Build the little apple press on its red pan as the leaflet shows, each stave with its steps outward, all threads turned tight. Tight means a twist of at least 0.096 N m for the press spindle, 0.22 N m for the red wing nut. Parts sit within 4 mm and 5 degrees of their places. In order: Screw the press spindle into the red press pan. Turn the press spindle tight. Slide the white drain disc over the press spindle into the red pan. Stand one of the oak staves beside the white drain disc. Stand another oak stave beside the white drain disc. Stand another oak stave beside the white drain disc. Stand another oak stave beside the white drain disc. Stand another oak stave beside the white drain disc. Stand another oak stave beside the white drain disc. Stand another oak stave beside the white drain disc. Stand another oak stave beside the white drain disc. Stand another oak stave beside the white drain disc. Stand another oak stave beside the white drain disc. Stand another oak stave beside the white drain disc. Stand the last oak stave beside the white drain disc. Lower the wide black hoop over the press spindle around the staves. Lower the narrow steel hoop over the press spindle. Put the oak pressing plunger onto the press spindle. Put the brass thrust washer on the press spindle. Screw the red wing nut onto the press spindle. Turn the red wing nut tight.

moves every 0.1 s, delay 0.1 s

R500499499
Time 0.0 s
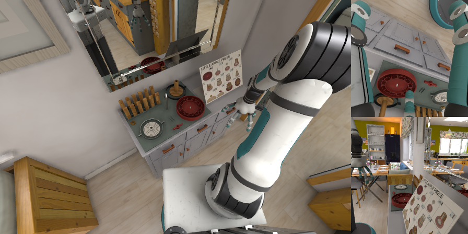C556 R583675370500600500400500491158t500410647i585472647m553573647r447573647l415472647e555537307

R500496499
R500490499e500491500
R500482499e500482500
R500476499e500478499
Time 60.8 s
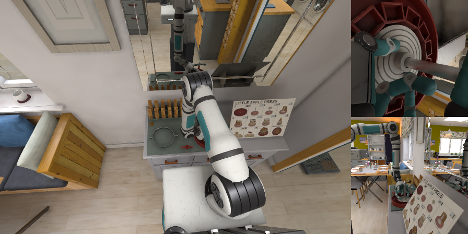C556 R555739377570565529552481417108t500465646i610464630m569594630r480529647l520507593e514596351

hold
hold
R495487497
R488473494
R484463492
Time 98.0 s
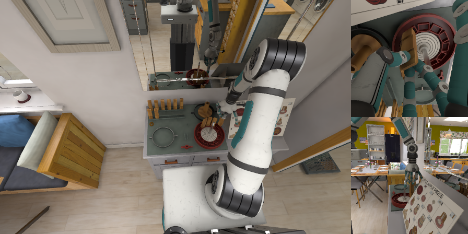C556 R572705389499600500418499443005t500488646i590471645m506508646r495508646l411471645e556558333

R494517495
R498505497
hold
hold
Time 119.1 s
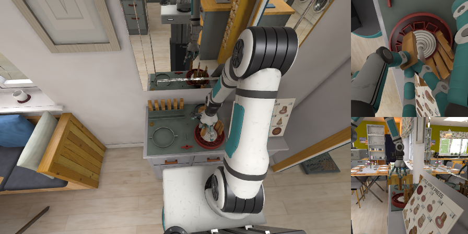C556 R545699367499600500591501541005t500488645i589471645m505508646r494508646l410471645e542544322

R551500490500547499500
R553503493500545500500
R544511499500538500500
R532520507499529499500
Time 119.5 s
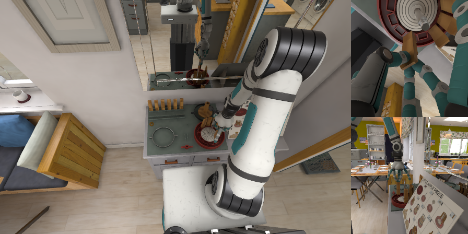C556 R566701365499600500597501475005t500488645i589471645m505508646r494508646l410471645e553546322

R520524513499519499500
R510522514500510499500
R504513508501504499500
R501504501
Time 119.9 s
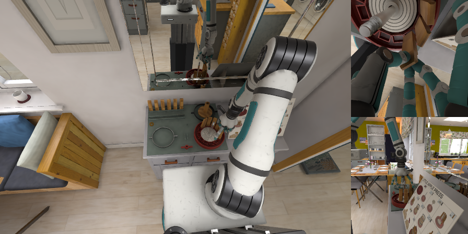C556 R572710370500600500590500457005t500488645i589471645m505508646r494508646l410471645e558555329

hold
hold
hold
hold
R500499500
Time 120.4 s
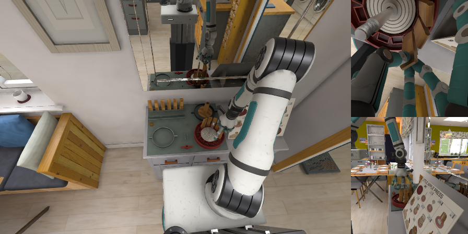C556 R572710370500600500590500457005t500488645i589471645m505508646r494508646l410471645e558555330

R499499500
hold
hold
hold
R501500498500501500500m486479482r516480481
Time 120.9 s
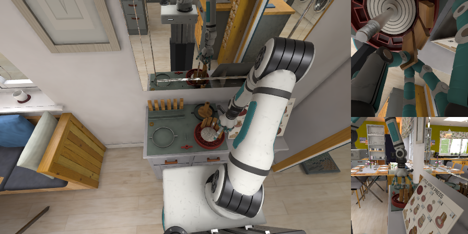C556 R572710370500600500590500457005t500488645i589471645m505508646r494508646l410471645e558555330

R502501497500502500500
R502501497
R501502499
R500504499
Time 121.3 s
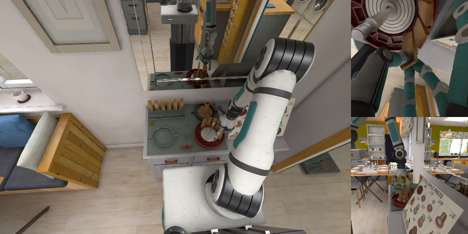C556 R572711370500600500590500456005t500488645i589471645m506508646r494508646l410471645e559555330

R500506499
R500509499
R500511499
R500507499
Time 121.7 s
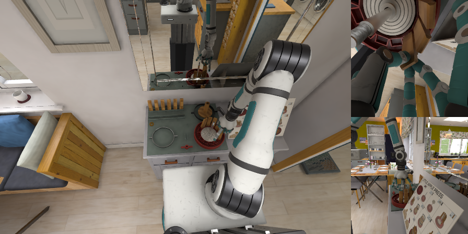C556 R572715370500600500590500456005t500488645i589471645m506508646r494508646l410471645e559558332

hold
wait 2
Rt500521486m489484487r512485487
R500498499t500507496m496494496r504494496
Rt500499500m500500499r499500500
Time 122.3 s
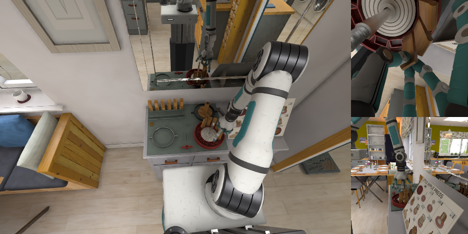C556 R572716370500600500590500456005t500488646i589471645m506508647r494509646l410471645e559559333

R500498499m500500499
R500497499t500500499m500500499r500500499
R500495499t500500499m500500499r500500499
R500490499t500498499i502500499m501502500r499502499l498499499
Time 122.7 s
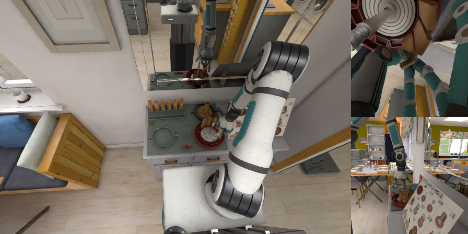C556 R572715370500600500590500456010t500486646i589471645m507510647r493510646l410471645e559558332

R500484498t500493500i509497495m505506500r496506500l491497495
R500475498t500490500i513496493m506508500r495507500l486495491
R500468499t500494501i517494489l485495490
R498463502t500499501i514495490l486495490
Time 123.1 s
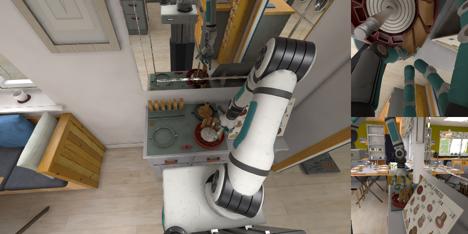C556 R572706370500600500590500456024t500478646i599468640m511515646r489515646l400468639e557551326

R494462506500499500500i510497493l490497492
R486470514501495500500i506498495
R478481522501488500500l498499498
R471493531503479500500l498499498
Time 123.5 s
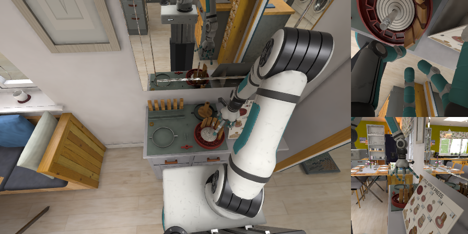C556 R568692375500600502592500461028t500478647i611464630m513518646r487517646l391465633e551544320

R465502537505471500500i502499498
R461507540506463499500l497499497
R460508540507458497500
R461508539508456496500
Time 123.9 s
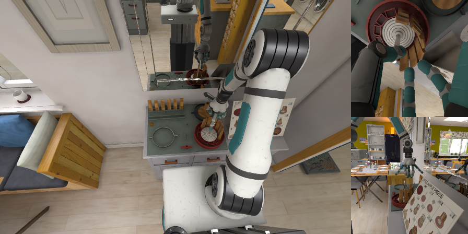C556 R552693392500600508600499509028t500478647i613463629m513518646r487517646l390464632e543549327

R462508538509455495500
R463509537509455494500
R464509538509455493500
R463509539509456491500
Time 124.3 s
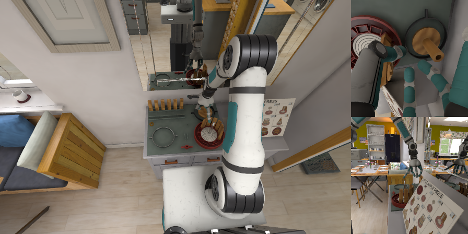C556 R535697409499598520571487569028t500478647i613463629m513518646r487517646l389464631e535557335

R461509540508457490500
R460509541508461490500
R461510542508466490500
R464512538506475493500
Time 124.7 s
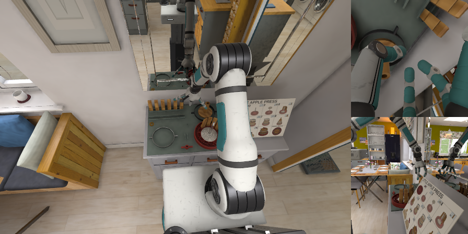C556 R517702428498595530514470594028t500478647i613463629m513518646r487517646l389464631e526568342

R470515531504485496500
R482517519502493498500
R493516508
R500509501
